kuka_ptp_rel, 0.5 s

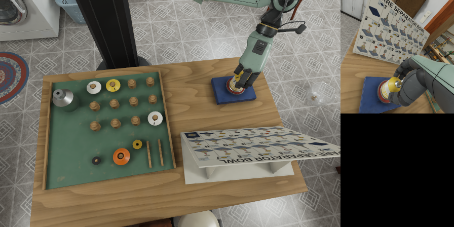R joints -63 47 50 -37 -99 90, 498 544 116, 0 0 -100, 84 -54 0, 48, tips 20 22 149, 31 88 150, 8 91 150, -13 52 67. Torso joints 737. Base. Camera 821 172 707, -34 11 -94, 15 99 6

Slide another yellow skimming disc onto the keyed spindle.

PTP_REL {A1 -0.03, A2 1.62, A3 -6.67, A4 0.44, A5 2.40, A6 4.87}
GRIP(33.2)
